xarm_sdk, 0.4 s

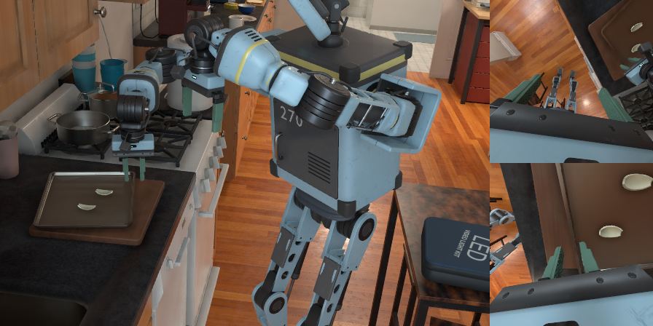R 498 -239 79, -4 -3 -100, 87 -48 -2, 32. L 455 15 333, 0 0 -100, 0 -100 0, 110. Camera 1246 1121 876, -58 -69 -43, -78 62 6
right.set_servo_cartesian([498.2, -239.3, 79.3, -179.0, 2.6, 61.1])
right.set_gripper_position(245)
left.set_servo_cartesian([455.5, 15.1, 333.1, 179.9, -0.1, 0.1])
left.set_gripper_position(850)

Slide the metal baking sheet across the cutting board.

right.set_servo_cartesian([504.2, -237.1, 68.9, -179.9, 0.0, 59.0])
